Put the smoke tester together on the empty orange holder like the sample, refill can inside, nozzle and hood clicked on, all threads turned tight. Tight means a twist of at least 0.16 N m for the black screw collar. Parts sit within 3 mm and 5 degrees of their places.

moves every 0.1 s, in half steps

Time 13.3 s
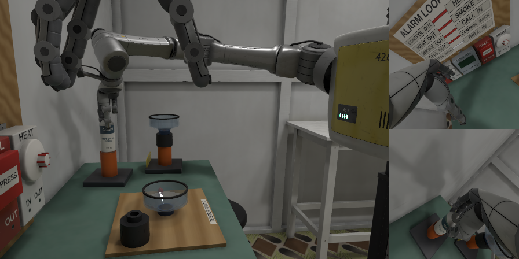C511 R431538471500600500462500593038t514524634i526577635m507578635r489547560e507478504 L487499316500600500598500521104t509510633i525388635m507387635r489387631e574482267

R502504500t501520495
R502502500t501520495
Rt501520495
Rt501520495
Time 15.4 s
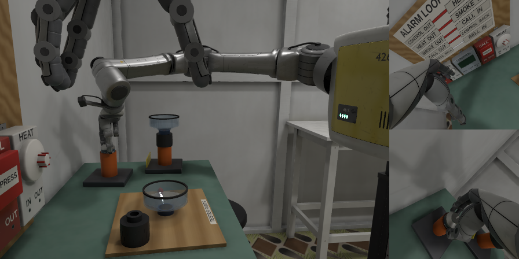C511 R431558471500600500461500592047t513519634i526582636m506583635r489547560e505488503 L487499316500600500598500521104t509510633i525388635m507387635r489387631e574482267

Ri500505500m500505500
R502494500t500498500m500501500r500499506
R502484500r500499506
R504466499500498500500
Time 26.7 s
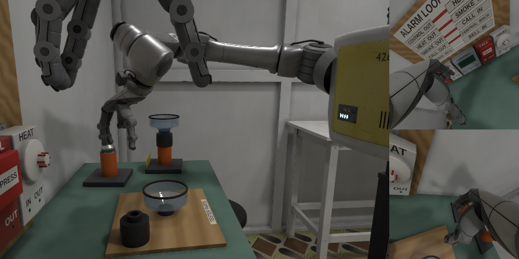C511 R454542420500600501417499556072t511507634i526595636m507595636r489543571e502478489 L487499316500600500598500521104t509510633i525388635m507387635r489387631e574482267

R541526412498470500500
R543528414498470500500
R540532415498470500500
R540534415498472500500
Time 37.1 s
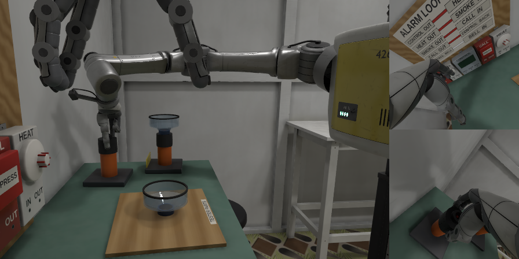C511 R431554471499600500485500599055t513514634i526586635m507586635r488547560e504487498 L486499316500600500598500521104t509510633i525388635m507387635r489387631e574482267

R504498501500416500500t500497500i499502500m500502500
R504498501498394500500i499503500m500503500
R504498501500390500500
R502498500500390500500i500501500r500499501
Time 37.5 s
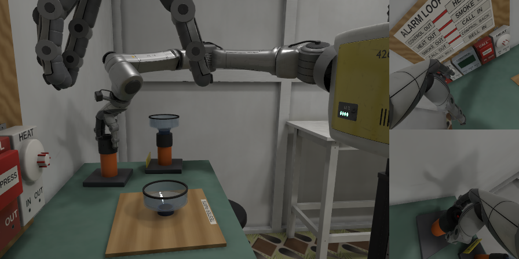C511 R431554471500600500431500573060t512512634i525589635m506589636r488547560e511484515 L487499317500600500598500521104t509510633i525388635m507387635r489387631e575482266

R502498500498390500500t500502500i500499500m500498500r501496511
R504498503496394499500t501506500i500495500m500495500
R504496503496402499500t501505500
R502496502496438501500t501505500i501500500m501500500
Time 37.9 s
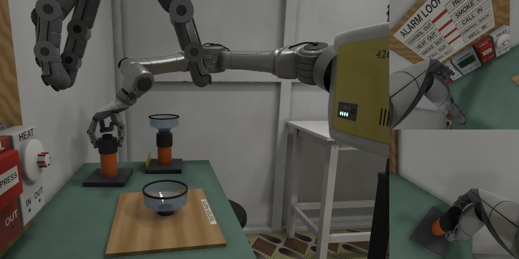C511 R431554471501600502400502492055t513516634i525588635m506588636r489543571e521484528 L487499317500600500598500521104t509510633i525388635m507387635r489387631e574482267

R502496500495490503500t500502500i500498500m501498499
R502498498496540501500t500511499i499494500m500494499r500501498
R502498498498580500500t501518497i499490499m500489498r500500497
R500496498500602500500t501520496i499489498m499488497r500500497
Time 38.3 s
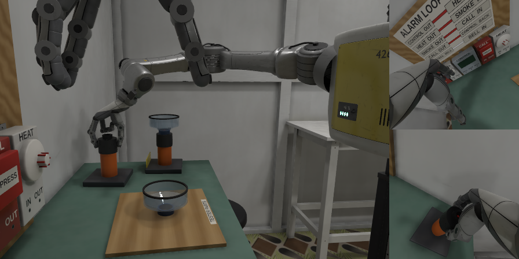C511 R431554471501600499401501513053t513518634i526587636m507587635r489544569e520484527 L487499317500600500598500521104t509510633i525388635m507387635r489387631e574482267

R500496498502610500500t501521496i499487498m500487497r500500497
R502496500504612501500t501521496r500500497
R502496500504612501500t502522496r500500497
R502496500502602500500t501511499i499495500m499494499r500500499
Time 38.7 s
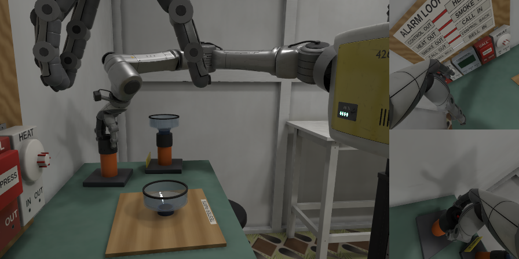C511 R431554471500600499434501575052t513518634i526585635m507586635r489543566e509485510 L487499316500600500598500521104t509510633i525388635m507387635r489387631e574482267

R504496501502586498500t500501500i500501500m499500500r500500502
R504496501504562499500t500500499m500501500
R504496501502532498500t500500499i500501500m500501500
R504496501502486500500i500501500m500501500
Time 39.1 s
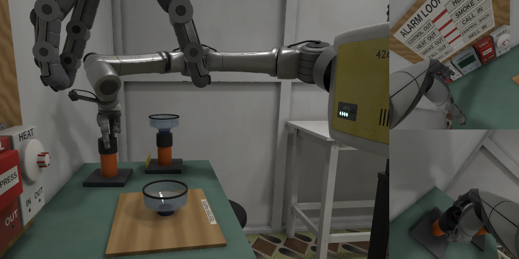C511 R431554471500600500484500599055t513516634i526587635m507587635r489543567e503487498 L487499316500600500598500521104t509510633i525388635m507387635r489387631e574482267

R502498500502434500500t500500501i500502500m500502500
R504498503500402500500t500498501i500503500m500503500
R504498503498392500500i500502500
R504498503498390500500t500499500i499500500m500501500
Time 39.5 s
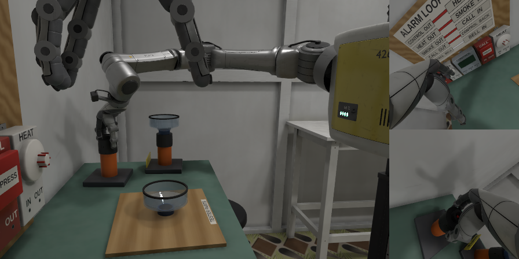C511 R431554471500600501438500578059t513514634i526590635m507590635r489543567e510484513 L487499316500600500598500521104t509510633i525388635m507387635r489387631e575482266

R504498501498388500500t500499500m500499500r500500502
R504500501498392500500t501504500i499496500m500496500r500500504
R504498501496398501500t501505500i500495500m500495500
R502496500496414501500i500499500m501500500
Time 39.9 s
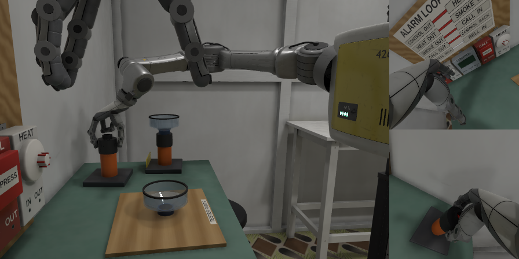C511 R431554471501600502400501509057t513515634i525588635m506588635r489543570e520484528 L487499317500600500598500521104t509510633i525388635m507387635r489387631e574482267

R500496500495452503500i500498500m500498500
Rt500510499i499495500m500494499r500500498
R502498500498498502500t501519497i499491499m500490498r500500497
Rt501521496i499491499m500490498r500500497
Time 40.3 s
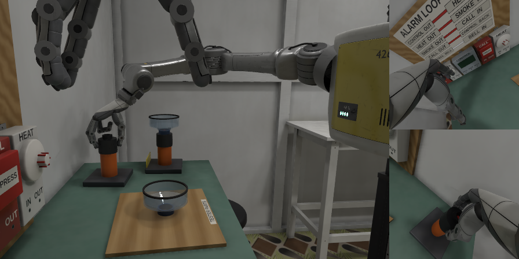C511 R431554471500600500402500478053t513517634i525586636m507587635r489543570e523486530 L487499317500600500598500521104t509510633i525388635m507387635r489387631e574482267

Rt502523496i499488499m500489498r500500497
R502498500500512500500t501523496m500488498r500500497
R502498498500548498500t501522496r500500497
R502498498500580498500t501523495r500501497
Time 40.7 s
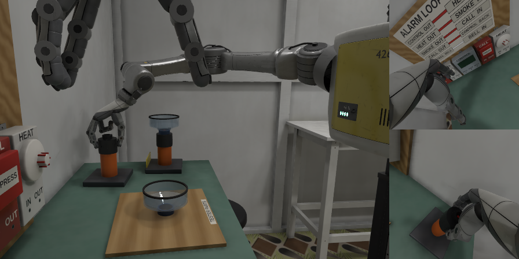C511 R431554471500600500400500494052t513518634i526585636m507586635r489543565e521484529 L487499317500600500598500521104t509510633i525388635m507387635r489387631e574482267

R502498498500598500500t501522495i499489498r500501497
R502498500502608500500t501522495r500501497
R502498500504612501500t501522495
R502498500504610499500t501518497i499491499m499491498r500501499
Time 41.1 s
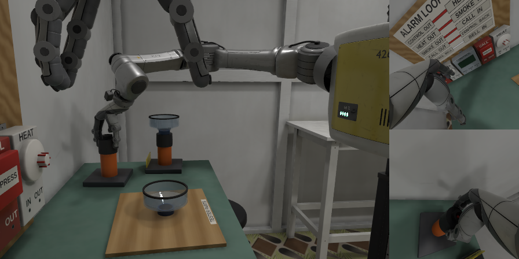C511 R431554471500600498418501557052t513517634i526585635m507586635r489545562e512484516 L487499316500600500598500521104t509510633i525388635m507387635r489387631e574482267

R504498501502608498500t500507499i499497500m500497499r500500501
R504498501502600498500t500501500i500501500m500501500
R504498501502568498500t500501500i500501500m500501500
Rt500501500i500501500m500501500
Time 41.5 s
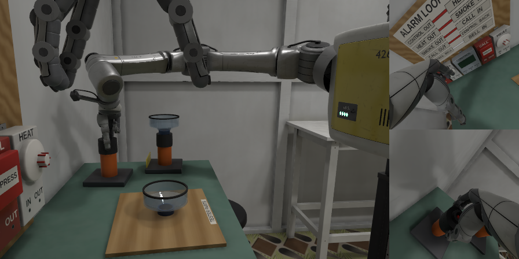C511 R431554471500600499483501599055t513516634i526587635m507587635r489545563e504487499 L486499316500600500598500521104t509510633i525388635m507387635r489387631e574482267

R504496501502466500500t500499500i500501500m500501500
R504496503500416500500t500498500i500503500m500503500
R504498503500394500500t500497500i500504500m500503500
R504498501500390500500i500502500
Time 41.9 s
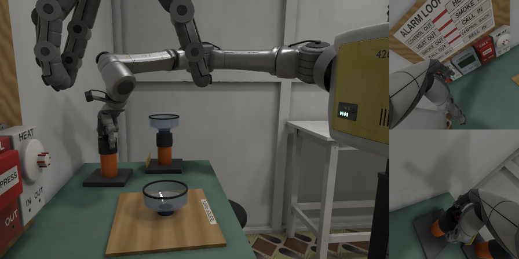C511 R431554471500600500439500580060t513514634i526590635m507590635r489545563e509484510 L487499316500600500598500521104t509510633i525388635m507387635r489387631e575482266

R504500501498390500500t500498500i499500500m500499500r500499503
R502498500498390500500t500502500i499498500r500499509
R504498501496394499500t501505500i500495500m500495500
R504498501496400499500i500495500m500495500
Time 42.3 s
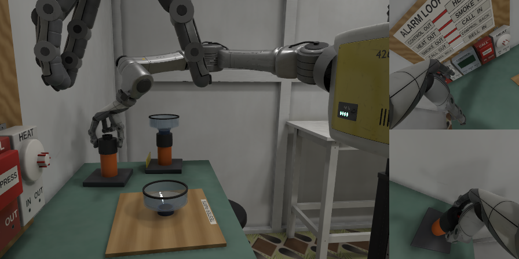C511 R431554471501600501402501520059t513514634i525589635m507589635r489543569e519483526 L487499317500600500598500521104t509510633i525388635m507387635r489387631e575482267

R502496502495436503500t501504500i500499500m499500500
R502496500495488503500t500504500i500497500m500497499
R502496498498540502500t501513498i499494499m500494498r500500497
R503498496500580500500t501520497i499489499m500490498
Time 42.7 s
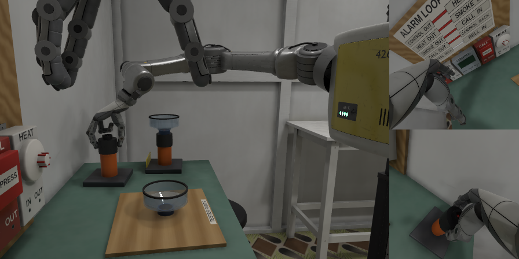C511 R431555472501600500400501497053t513517634i526587635m507587635r489544571e521484528 L487499317500600500598500521104t509510633i525388635m507387635r489387631e574482267

R502496498500600502500t501520496m500490498r500500497
R500496498502608502500t501521496i499487499m500488498r500500497
R500496498502610500500t501521496r500500497
R502496500502610498500t501521496r500500497
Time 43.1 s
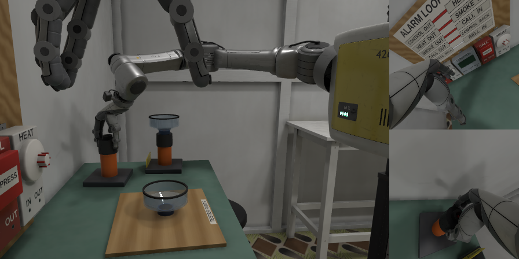C511 R431555471500600498427501568052t513518634i526585636m507586635r489544566e512484515 L487499316500600500598500521104t509510633i525388635m507387635r489387631e574482267

R502496500504602499500t501511498i499495499m500495499r500500499
R502496498504586499500t500501500i500501500m500501500r500500502
R504496499502560500500t500501500
R504496501502532500500t500501500i500501500m500501500
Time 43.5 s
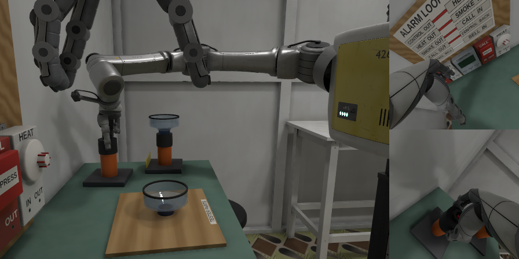C511 R431555471500600499482501598055t513516634i527587636m507587635r489544567e504487499 L487499316500600500598500521104t509510633i525388635m507387635r489387631e574482267

R504496503502488498500t500500499i500501500m500501500
R502498500500434500500t500499500i500502500
R504498503500402500500t500498500i500503500m500503500
R506498503500390500500i500502500
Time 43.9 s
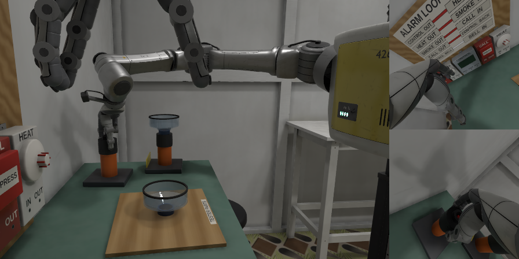C511 R431555471500600500455500589057t513515634i527588636m507588635r489544567e508484508 L487499316500600500598500521104t509510633i525388635m507387635r489387631e575482266

R504498501498388500500t500498500m500501500r500500501
R504500501498390500500i499499500m500499500r500500502
R502498500498392500500t501504500i499496500m500496500r500500504
R504498501496398499500t501505500i499495500m500495500
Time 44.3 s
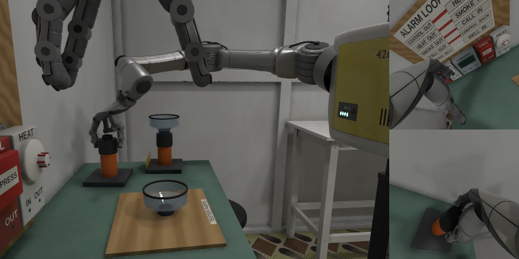C511 R431555471501600502404501527060t512513634i526589636m507589635r489544569e518483525 L487499317500600500598500521104t509510633i525388635m507387635r489387631e575482267

R502496500496414501500i500495500m499500500
R502496500495452503500t500502500i500498500m500498500
Rt500510499i499495499m500494499r500500498
Rt501519497i499491499m500490498r500500497
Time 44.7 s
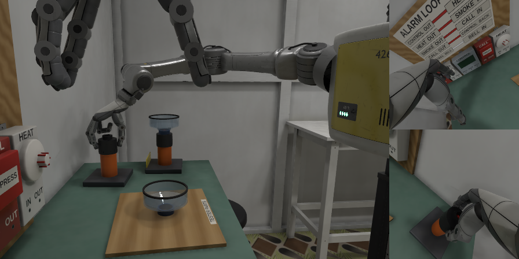C511 R431555472500600501402500478055t513516634i526587636m507588635r489544571e523486530 L487499317500600500598500521104t509510633i525388635m507387635r489387631e574482267

Rt501521497i499490499m500490498r500500497
R502498498500512500500t501522496i499488499m500489498r500500497
R502498498500546500500t501522496r500500497
R502498498500580500500t501522496r500500497
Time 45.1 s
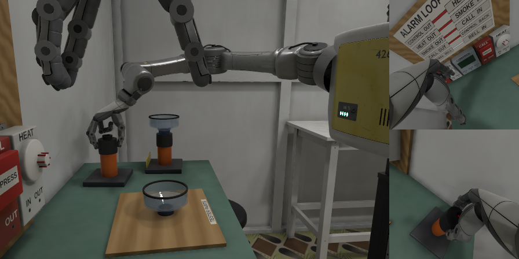C511 R431555472501600500401501487052t513518634i526586636m507587635r489544567e521484529 L487499317500600500598500521104t509510633i525388635m507387635r489387631e574482267

R502498498500600500500t501521496r500500497
R500498498502608500500t501521496m500488497r500501497
R500498500504610501500t501521496r500501497
R502498500504610501500t501517497i499491499m500491498
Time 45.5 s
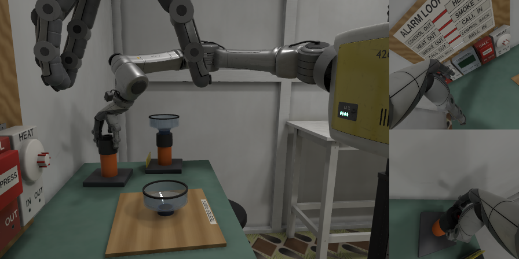C511 R431555471500600499424501565052t513518634i526585636m507586635r489545563e512483516 L487499316500600500598500521104t509510633i525388635m507387635r489387631e574482267

R502498500502608498500t500507500i500497500m500497500r500499500
R504498501502602498500t500501500i500501500m500501500r500499502
R504498501504568499500t500500499
Rt500500499i499502500m500501500
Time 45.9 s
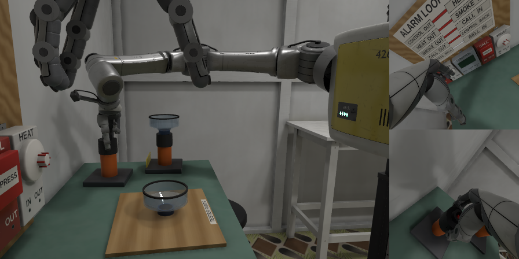C511 R431555471500600499483501599055t513516634i527587636m507588635r489544564e504487498 L486499316500600500598500521104t509510633i525388635m507387635r489387631e574482267

R506496503502468500500m500501500
R504496503500418500500t500498500i500503500m500503500
R504498503500394500500
R504498501498388500500t500498501m500501500
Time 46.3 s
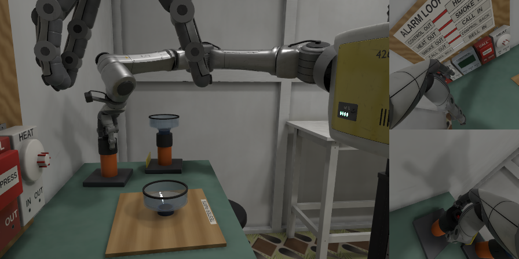C511 R431555471500600501440499580059t513514633i526590636m507590635r489544564e509484510 L487499316500600500598500521104t509510633i525388635m507387635r489387631e575482266

R504498501498388500500m500499500r500500502
R502498500498390500500t500502501i499499500r500500507
R502498500496394499500t501505500i499495500m500495500
R504498501496400501500
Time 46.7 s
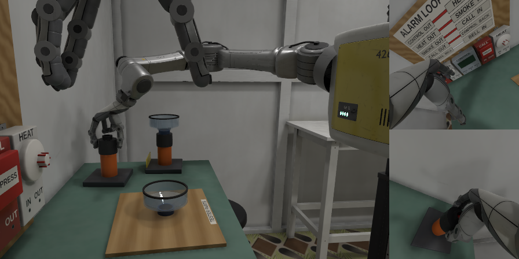C511 R431555471502600501401502510057t513515634i525588636m507589635r489544570e519483526 L487499317500600500598500521104t509510633i525388635m507387635r489387631e575482267

R502496502495438503500t501504500i500496500m499500500
R502496502495490503500t500504499i500498499m500497499
R502498498498540500500t501513498i500494499m500493498r500500497
R502498498500578500500t501521496i499490499m500490498
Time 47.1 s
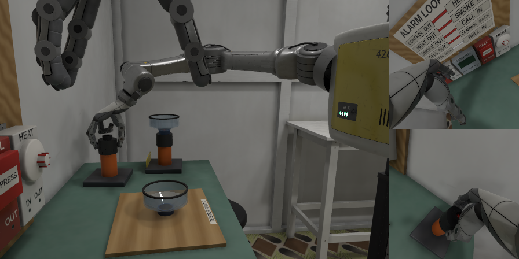C511 R431555471501600500400501497053t513518634i526587635m507587635r489544570e521484528 L487499317500600500598500521104t509510633i525388635m507387635r489387631e574482267

R500496498500600502500t501520496i499489499m500490498r500500497
R500496498502610502500t501521496i498488499m500488498r500500497
R500496500502612500500t501521496r500500497
R502496500502610498500t501521496r500500497
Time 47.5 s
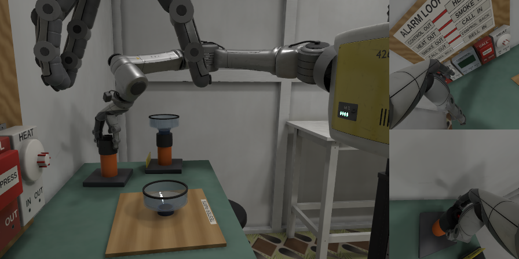C511 R431555471500600498427501568052t513518634i526585635m507586635r489544566e511484515 L487499316500600500598500521104t509510633i525388635m507387635r489387631e574482267

R502496500504602499500t501511498i499495499m500495499r500500499
R504496501504586499500t500501500i500501500m500501500r500500502
R504496501502562498500t500501500
R504496501502532500500t500501500i500501500m500501500
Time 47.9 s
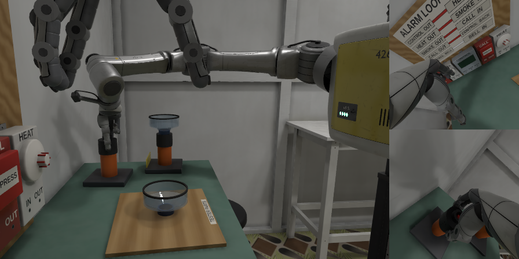C511 R431555471500600499482501598055t513516634i526587635m507587635r489544567e504487499 L487499316500600500598500521104t509510633i525388635m507387635r489387631e574482267

R504496501502486500500t500501500i500501500m500501500
R504498501500434500500t500500499i500502500m500502500
R504498503500402500500t500498500i500503500m500503500
R504498503500392500500i500502500
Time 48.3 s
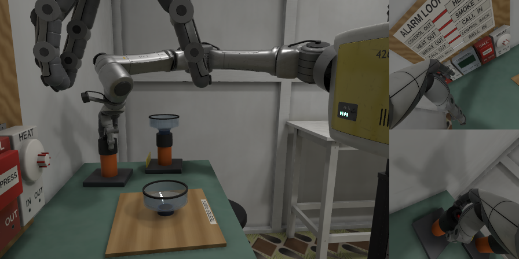C511 R431555471500600500446500584058t513515633i526589635m507589635r489544567e508484508 L487499316500600500598500521104t509510633i525388635m507387635r489387631e575482266

R502498500498390500500m500501500
R504500501498388500500t500499500i500499500m500499500r500500502
R504498501498392500500t501504500i500496500m500497500r500499504
R504498501496400499500t501505500i500495500m500495500
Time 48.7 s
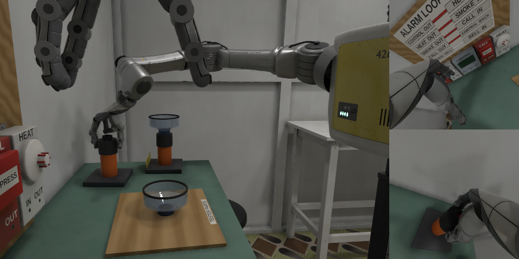C511 R431555471501600502402501518059t513514634i526589635m507589635r489544569e518483525 L487499317500600500598500521104t509510633i525388635m507387635r489387631e575482267

R502498500496416501500i499495500m500495500
R500496500495450503500t500502500i499498500m500499500
Rt500510499i499495499m500496499r500501498
Rt501519497i499492499m500493498r500500497
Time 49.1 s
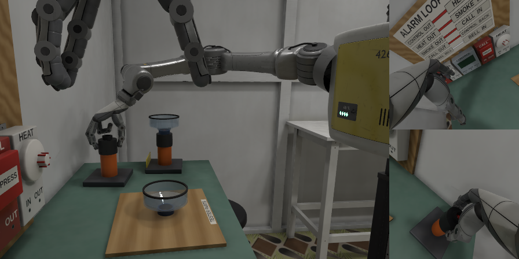C511 R431555471500600501402500478054t513516634i525586635m507587635r489543570e522486530 L487499317500600500598500521104t509510633i525388635m507387635r489387631e574482267

Rt501522496i499491499m500491498r500500497
R502498500500508500500t501523496i499489499m499490498r500500497
R502498498500542500500t501522496r500500497
R502498498500576500500t501522496m500490498r500500497
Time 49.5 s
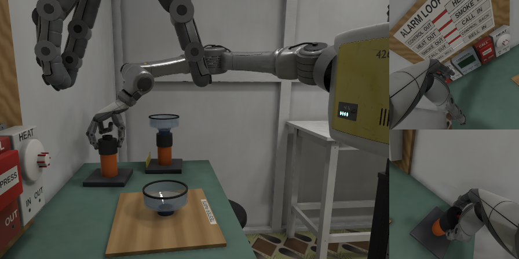C511 R431555471501600500400501491052t513518634i526586635m506587635r489543566e521484529 L487499317500600500598500521104t509510633i525388635m507387635r489387631e574482267

R502498500500594500500t501522496r500501497
R502498500502604500500t501522496r500501497
R502498500504610501500t501522496r500501497
R502498500504612501500t501520497i499490499
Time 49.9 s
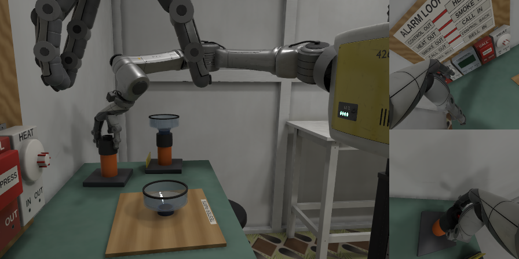C511 R431555471500600499422501562052t513518634i526586635m507586635r489544562e512483516 L487499316500600500598500521104t509510633i525388635m507387635r489387631e574482267

R502498500502608498500t500509499i500496500m500496500r499500500
R502498500502604498500t500501500i500501500m500501500r500500502
R504498501502576498500t500500499
R506498501502536498500t500500499i499501500m500501500
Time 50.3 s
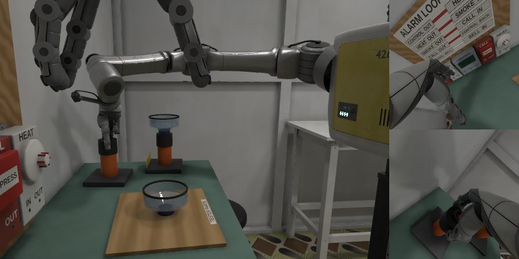C511 R431555471500600499478501597054t513517634i526587636m507588635r489545563e504487499 L487499316500600500598500521104t509510633i525388635m507387635r489387631e574482267

R504498503502478500500i500501500m500501500
R504498503502424500500t500499500i500502500m500502500
R504496503500398500500t500498501i500503500m500503500
R504498501500390500500i500501500m500501500
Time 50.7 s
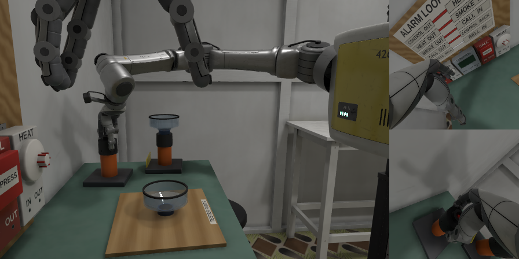C511 R431555471500600500443500582059t513514634i526589636m507590635r489545563e508484509 L487499316500600500598500521104t509510633i525388635m507387635r489387631e575482266

R504500501498388500500t500498500m500499500r500499502
R504500501498390500500t500501500m499500500r500499508
R504498501498396500500t501505500i499496500m499497500
R504498501496402499500i499495500m500495500
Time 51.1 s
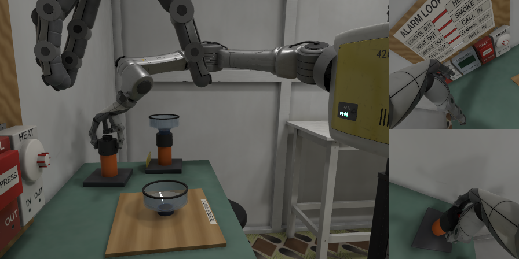C511 R431555471501600501403501524059t513514634i526589636m507590635r489543569e518483525 L487499317500600500598500521104t509510633i525388635m507387635r489387631e575482267

R502496502496424501500i500495500
R502496502495474503500t500503500i500498500m500499500
R502498500498526502500t501512498i499495499m500496499r500500497
R502498498500572500500t501520496i499491499m500492498
